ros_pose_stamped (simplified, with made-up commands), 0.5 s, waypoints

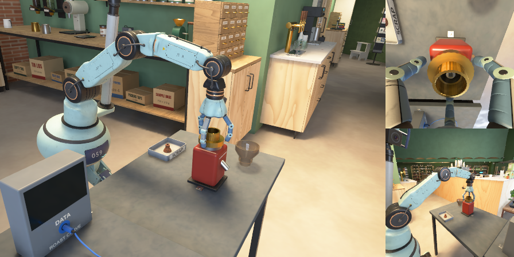R 612 4 183, 0 -1 -100, 89 -45 0, 101, tips 0 -59 147, 51 29 147, -51 29 147. Base. Camera 1003 -848 626, -44 80 -40, 86 50 5
pose: {position: {x: 0.6124, y: 0.0036, z: 0.1831}, orientation: {x: 0.853, y: 0.522, z: -0.003, w: 0.001}}
gripper: {position: 0.1014}
thumb: {thumb_x: 0.0000, thumb_y: -0.0587, thumb_z: 0.1466}
index: {index_x: 0.0510, index_y: 0.0293, index_z: 0.1466}
middle: {middle_x: -0.0507, middle_y: 0.0294, middle_z: 0.1468}
base: {forward: 0.0000, left: 0.0000, turn_left: 0.000}

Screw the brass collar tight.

pose: {position: {x: 0.6124, y: 0.0036, z: 0.1831}, orientation: {x: 0.455, y: 0.891, z: -0.003, w: -0.002}}
gripper: {position: 0.1018}
thumb: {thumb_x: 0.0000, thumb_y: -0.0593, thumb_z: 0.1466}
index: {index_x: 0.0510, index_y: 0.0294, index_z: 0.1467}
middle: {middle_x: -0.0509, middle_y: 0.0295, middle_z: 0.1468}
base: {forward: 0.0001, left: -0.0003, turn_left: 0.000}
